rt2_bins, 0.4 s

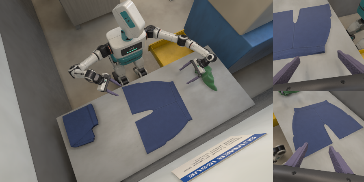R 471 -267 1055, 37 48 -79, 78 -63 -2, 71. L 563 313 936, -6 -64 -76, -100 9 0, 128. Base. Camera 901 -286 2154, -31 12 -94, 43 90 -2

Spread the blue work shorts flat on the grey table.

0 103 125 92 129 125 175 139 128 128 128 128 128 128 0 128 128 128
